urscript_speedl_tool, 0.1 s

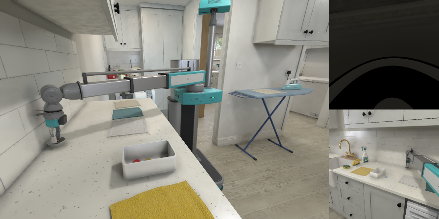R -471 315 571, -11 99 -3, -20 1 98, 27. Camera 1260, 0 31 95, 100 1 0

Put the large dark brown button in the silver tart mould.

speedl(in_tool([0.000, 0.000, 0.000, 0.00, 0.00, 0.00]), a=5)
rq_move(102)
